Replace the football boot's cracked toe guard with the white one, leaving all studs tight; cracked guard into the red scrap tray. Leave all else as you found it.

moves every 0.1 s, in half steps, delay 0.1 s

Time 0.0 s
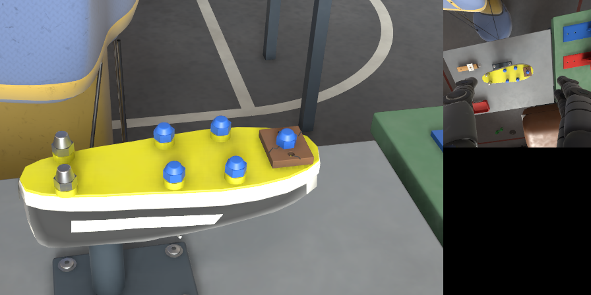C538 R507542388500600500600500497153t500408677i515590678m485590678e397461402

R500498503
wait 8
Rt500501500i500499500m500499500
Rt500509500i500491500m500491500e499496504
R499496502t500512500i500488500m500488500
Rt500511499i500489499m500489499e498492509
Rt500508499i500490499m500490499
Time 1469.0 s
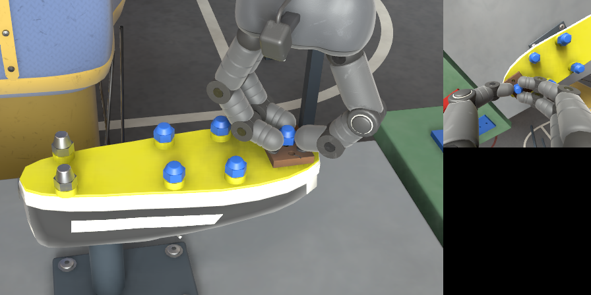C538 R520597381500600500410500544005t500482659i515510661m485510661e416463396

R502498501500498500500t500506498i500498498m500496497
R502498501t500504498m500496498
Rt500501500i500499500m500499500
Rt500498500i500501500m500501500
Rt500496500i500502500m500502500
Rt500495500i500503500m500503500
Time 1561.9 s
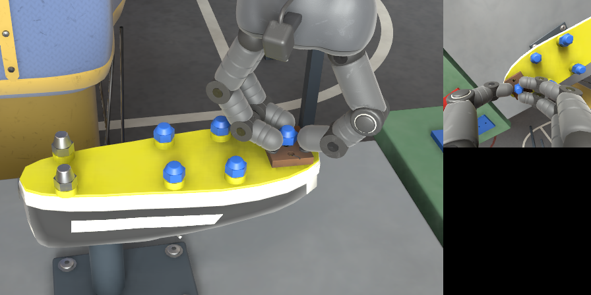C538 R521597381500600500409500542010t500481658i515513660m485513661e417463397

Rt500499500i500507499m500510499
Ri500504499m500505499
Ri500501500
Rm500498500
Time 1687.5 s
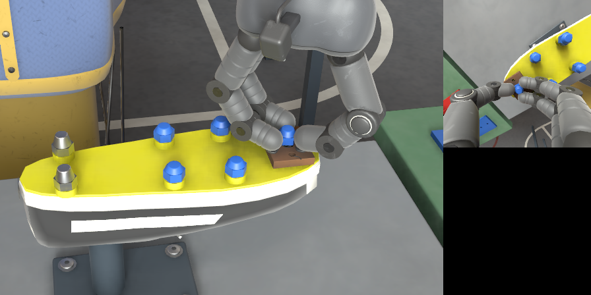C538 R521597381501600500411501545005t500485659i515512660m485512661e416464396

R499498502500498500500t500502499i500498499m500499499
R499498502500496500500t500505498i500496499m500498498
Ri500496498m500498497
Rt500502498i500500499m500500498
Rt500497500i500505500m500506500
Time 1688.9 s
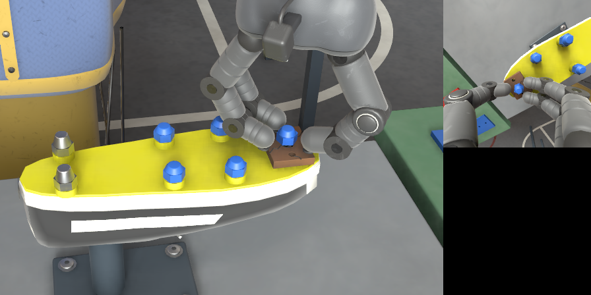C538 R521597381500600500409501543020t500478658i515520660m485521660e416464396

Rt500506500i500495500m500495500
R502498501499502502500i500495500m500495500
Rt500503500i500495500m500495500
R500498503t500503500i500495500m500495500
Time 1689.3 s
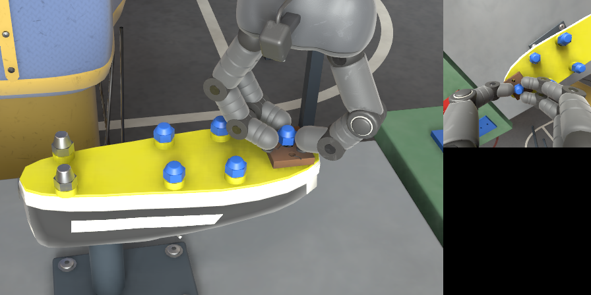C538 R521597380500600500411500545010t500483658i515516660m485516660e417464396

Ri500495500m500495500
Rt500501500i500495500m500495500
Rt500498500i500501500m500494500
Rt500500499i500499500m500497500
R500498503500498500500t500502499i500498499m500498498
R502498501500496500500t500505498i500496498m500498497
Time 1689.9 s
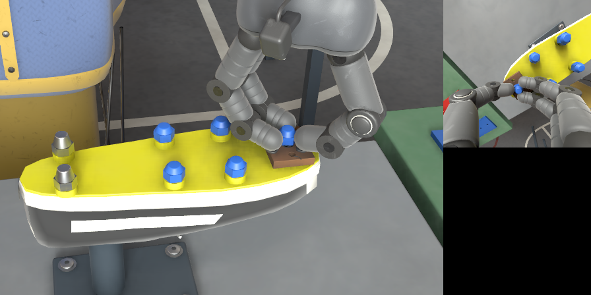C538 R520597381500600499411500545006t500483659i515512660m485511661e417464396

R502498501500496500500t500504498i500497498m500498498
Rt500500499i500499500m500499500
R499498502500498500500t500498500i500502500m500500501
Rt500496501i500503501m500502501
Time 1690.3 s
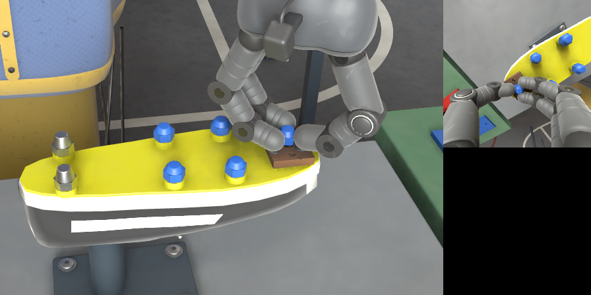C538 R521597381500600500410500543005t500485658i515511660m485512661e417464397

Rt500495500i500504500m500503500
Rt500495500i500505500m500505500
Rt500496500i500507500m500510500
Rt500498500i500506500m500510499
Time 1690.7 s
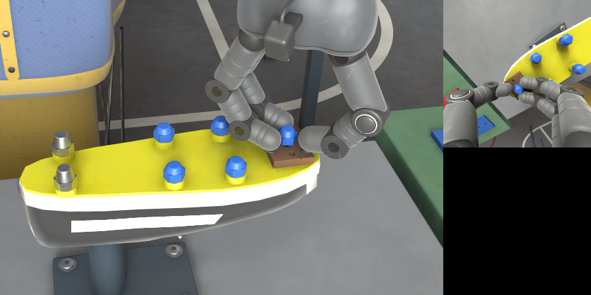C538 R521597380500600500409500542014t500479658i515516660m485515661e417464397

Rm500508499
Rm500502499
Rm500498500
Rm500497500
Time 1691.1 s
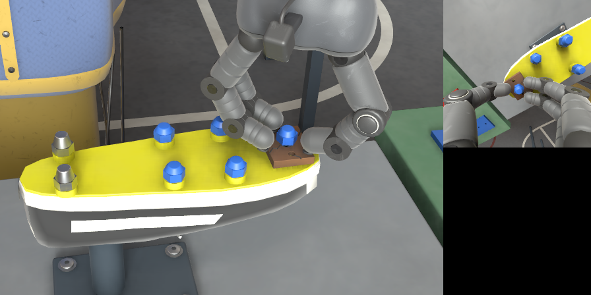C538 R521597380500600500409500542022t500478658i515521661m485524660e417464397

R500498503500502500500
R500498503500506500500t500504500i500495499m500496500
Rm500495500
Rt500504500i500495500m500495500
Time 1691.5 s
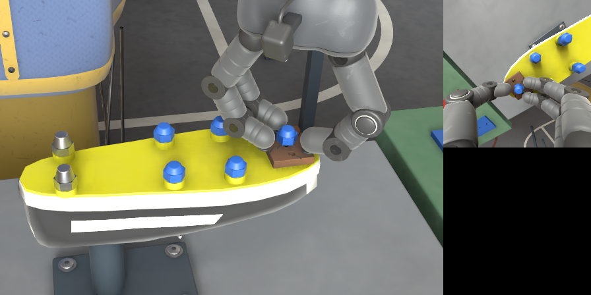C538 R521597381500600500411500545015t500480658i515518660m485519660e417464396

Rt500503500i500495500m500495500
Rt500503500i500495500m500495500
Rt500503500i500495500m500495500
Rt500504500i500495500m500495500
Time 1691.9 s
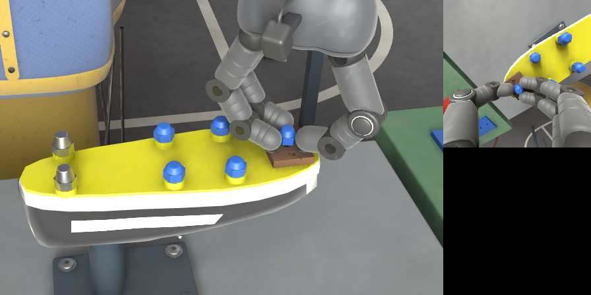C538 R521597381500600500411500545007t500484659i515512660m485513660e417464396

Rt500499500i500501500m500495500
Ri500501500m500494500
R500498503500498500500t500501499i500498499m500499499
R500498503500496500500t500504498i500496498m500498497
R499498502500496500500t500505498i500495498m500498497
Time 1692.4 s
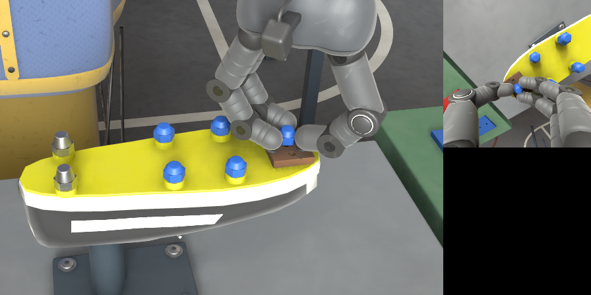C538 R521597381500600500410500544005t500484659i515512660m485511661e417464396

Rt500502499i500499499m500500499
Rt500497500i500505500m500506500
Rt500494500i500509500m500509500
Rt500494500i500509500m500509500
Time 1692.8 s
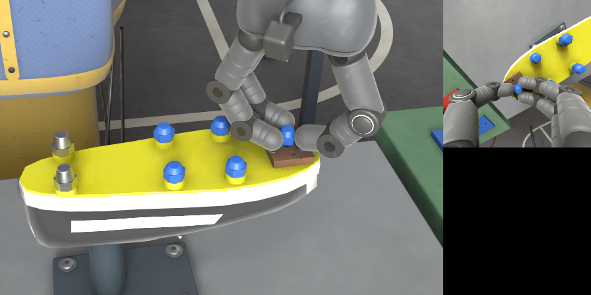C538 R521597381500600500410500543008t500483658i515513660m485514660e417464396

R500498503
Rm500502500
hold
hold
hold
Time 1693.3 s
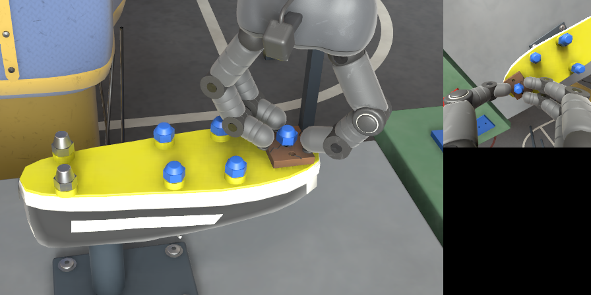C538 R521597381500600500410500543021t500478658i515521660m485521660e417464396

R500498500500502500500
R500498500500504500500t500505500i500496500m500496500
R500498503500504500500t500506500i500495500m500495500
R500498503i500495500m500495500
Rt500503500i500495500m500495500
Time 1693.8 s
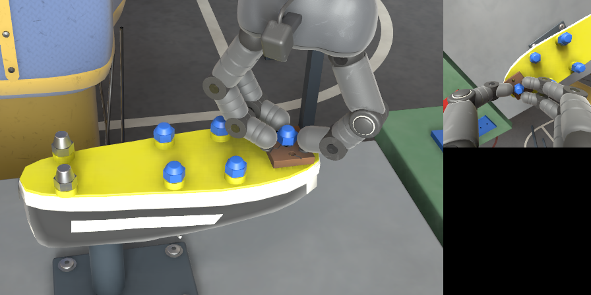C538 R521597381500600500411500545012t500482658i515517660m485517660e417464396

Rt500503500i500495500m500495500
Ri500495500m500495500
Rt500498500i500495500m500495500
Rt500498500i500501500m500495500
Rt500500499i500499500m500499500
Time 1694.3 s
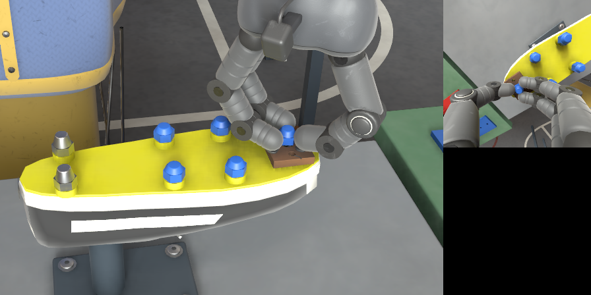C538 R521597381500600500411500545006t500484659i515512661m485512661e417464396

R502498501498498499500t500503499i500498499m500498498
R502498501498496499500t500505498i500496498m500497497
R499498502500496500500
Rt500501499i500500499m500500499
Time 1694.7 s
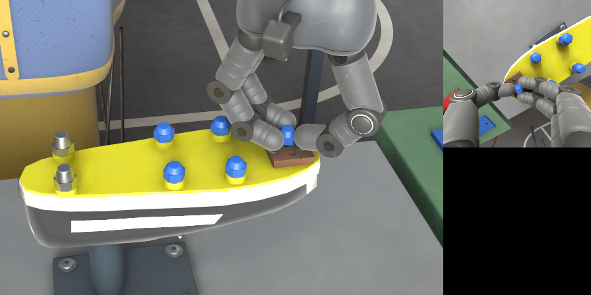C538 R521597381500600499410501543004t500485658i515511660m485511660e416464396

Rt500496500i500505500m500505500
Rt500493501i500509500m500509500
Rt500493501i500509500m500509500
R500498503i500506500
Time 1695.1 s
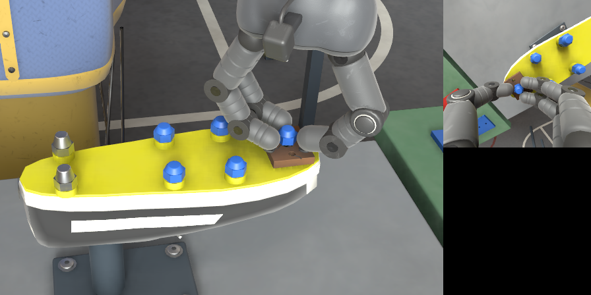C538 R521597380500600500410500543017t500479659i515518660m485519660e416464396

Rt500499500i500502500m500502500
hold
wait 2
R499498502500502500500
R499498502500506500500t500505500i500496500m500496500
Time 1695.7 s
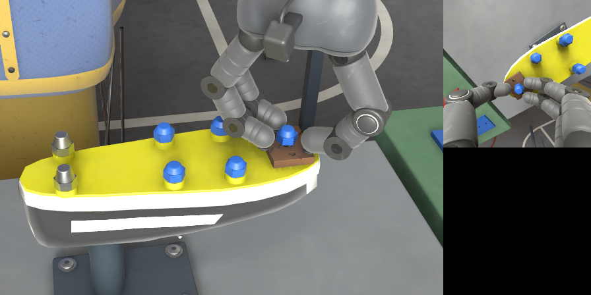C538 R521597381500600500410500543020t500478659i515521660m485521660e417464396

Rt500506500i500495500m500495500
R500498503i500495500m500495500
Rt500504500i500495500m500495500
Ri500495500m500495500
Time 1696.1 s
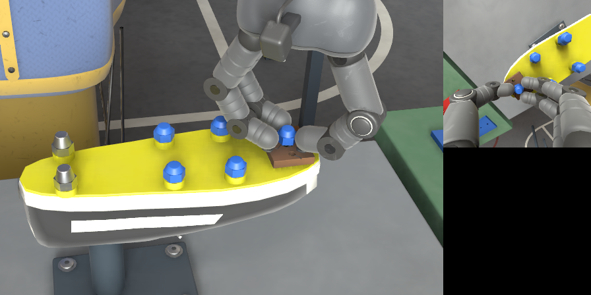C538 R521597381500600500411500545010t500484659i515516660m485516660e416464396

Rt500498500i500495500m500495500
Ri500495500m500495500
Ri500501500m500495500
Rt500501500i500499500m500499500
R502498501500498500500t500503499i500498499m500499499
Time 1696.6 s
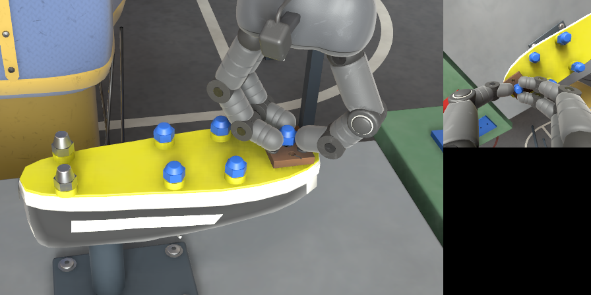C538 R520597381500600500411500545007t500482659i515511660m485511661e416464396

R502498501500496500500t500505498i500496498m500498498
R500498503500496500500
Rt500501499i500500499m500500499
R499498502500498500500t500496500i500505500m500505500
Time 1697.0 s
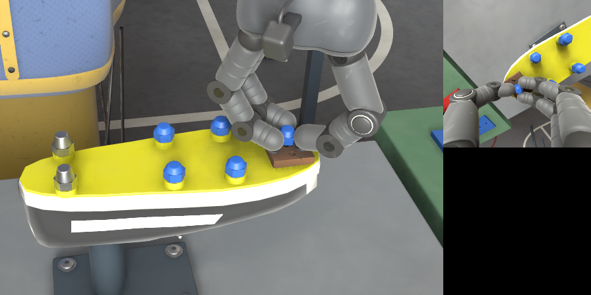C538 R521597381500600500410500543004t500485658i515511660m485511660e416464396

Rt500494500i500509500m500509500
Rt500494501i500509500m500509500
Ri500506500
Ri500502500
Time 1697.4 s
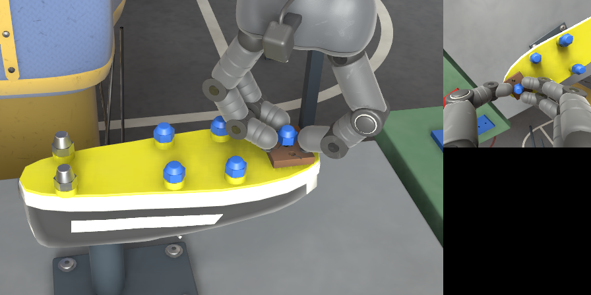C538 R521597381500600500409500542018t500479659i515520660m485519660e416464396

hold
Rm500499500
Rm500499500
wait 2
R502498501500504500500e505498504
R502498501500506500500t500505500i500496500m500496500e504500501
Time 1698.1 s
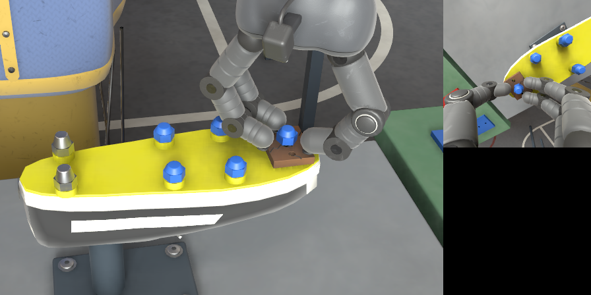C538 R521597381500600500410500543021t500478659i515521660m485520660e416464396

R500496503500506500500i500495500m500495500
Rt500505500i500495500m500495500
R499498502t500504500i500495500m500495500
Rt500503500i500495500m500495500
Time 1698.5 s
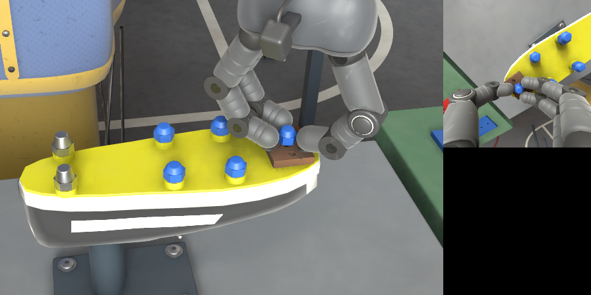C538 R521597381500600500411500546009t500483659i515515660m485515660e417464396

Rt500503500i500495500m500495500
Rt500499500i500495500m500495500
Ri500501500m500494500
R500498503498498499500t500502498i500499499m500499499
R502498501498496499500t500505498i500498499m500499498
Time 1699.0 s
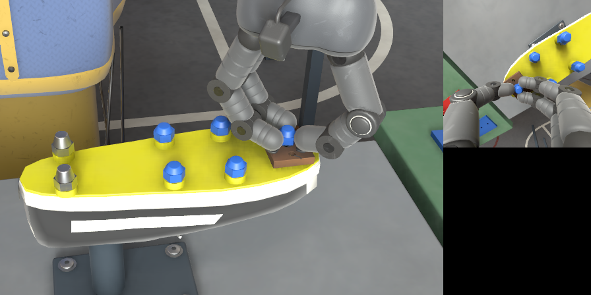C538 R521597381500600500411500545006t500483659i515512660m485510661e416463396

R502498501499496502500t500505497i500497498m500498497
R500498503499496502500t500502499i500498499m500498499
R499498502t500499500i500499500m500499500
Rt500498500i500501500m500500501
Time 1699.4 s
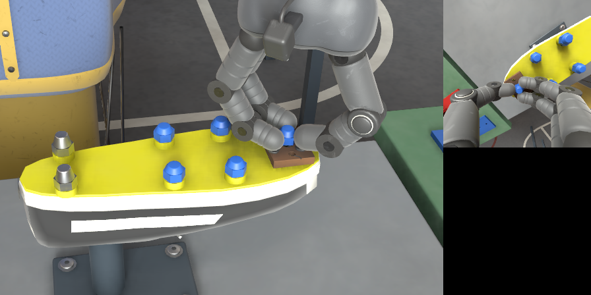C538 R521597381500600499410500543004t500485658i515512660m485511660e417463397

Rt500497500i500503500m500502500
Rt500496500i500504500m500504500
Rt500495500i500505500m500505500
Rt500496500i500507500m500510500
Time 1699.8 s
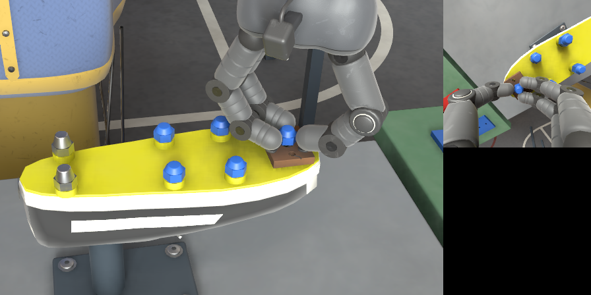C538 R521597381500600499410500543009t500482659i515514660m485513661e417463397

Ri500505500m500509499
Rm500504499
R500498503
hold
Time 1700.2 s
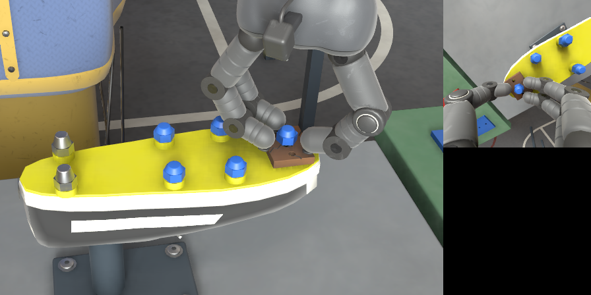C538 R521597381500600499410500543021t500478658i515521660m485521660e417463397

Rm500499500
R499498502500502500500
R498498503500504500500t500505500i500496500m500496500
R499498504500504500500i500495500m500495500
R500498503i500495500
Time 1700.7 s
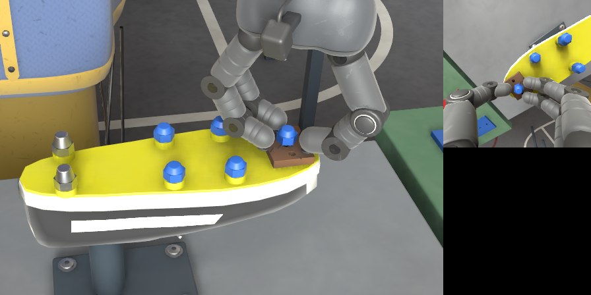C538 R520597381500600499410500544016t500480659i515519660m485519660e417463397

R500498503500502500500t500503500i500495500m500495500
Rt500503500i500495500m500495500
Rt500503500i500495500m500495500
Rt500498500i500495500m500495500
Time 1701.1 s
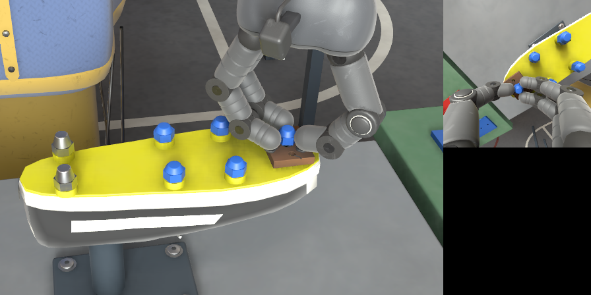C538 R521597381500600499411500546007t500484659i515513660m485513660e417463397

Ri500500499m500495500
R499498502500498500500m500495500
R502498501500496500500t500502499i500498499m500500499
R502498501500496500500t500505498i500496499m500499498
R502498501500496500500t500505498i500495499m500498498
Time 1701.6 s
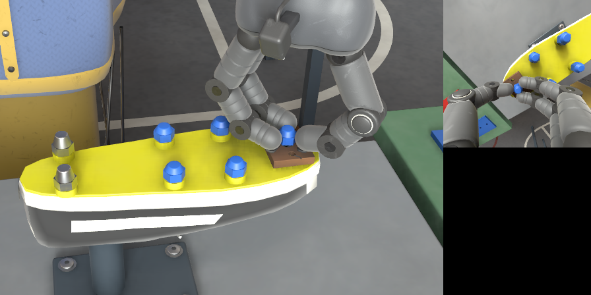C538 R521597381500600500410500544006t500483658i515512660m485510660e417463397

Rt500502499i500499499m500501499
Rt500497500i500505500m500506500
Rt500494500i500509499m500509500
Rt500494501i500509500m500509501
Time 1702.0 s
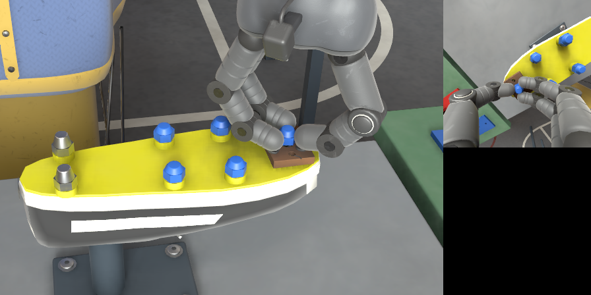C538 R521597381500600500410500543008t500483658i515514660m485514660e417463397

Rm500506500
R499498502m500502500
Ri500501500
hold
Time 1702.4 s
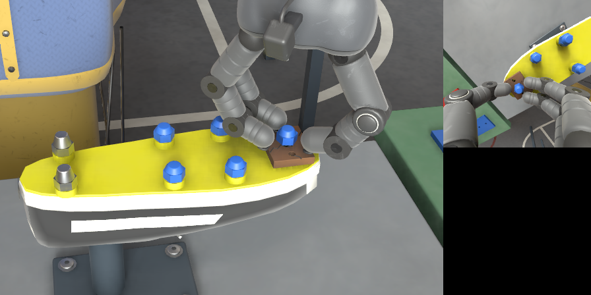C538 R521597381500600500410500543021t500478659i515521660m485521660e417463397

hold
Ri500499500
hold
R499498502500502500500
R499498502500504500500t500505500i500496500m500496500
R499498502500504500500i500495500m500495500
Rt500505500i500495500m500495500
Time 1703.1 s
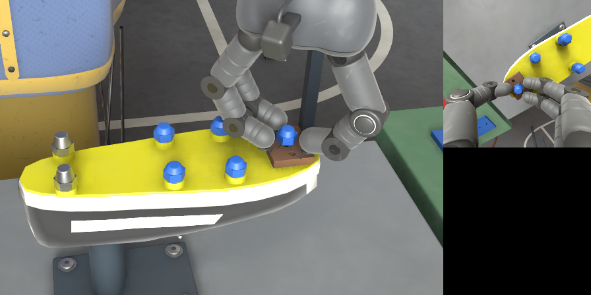C538 R520597380500600500411500545014t500481659i515518660m485518660e417463396

R500498503500502500500t500504500i500495500m500495500
Rt500503500i500495500m500495500
Rt500499499i500495500m500495500
Ri500495500m500495500
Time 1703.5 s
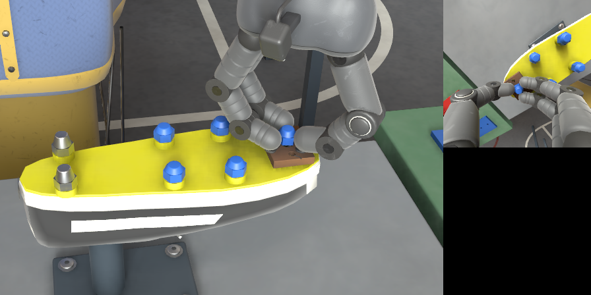C538 R521597381500600500411500545006t500484659i515513660m485513660e417464396

Ri500499500m500494500
R500498503500498500500t500501499m500499499
R502498501500496500500t500503499i500498499m500499498
R502498501500496500500t500505498i500497498m500498497
R499498502500496500500m500497498
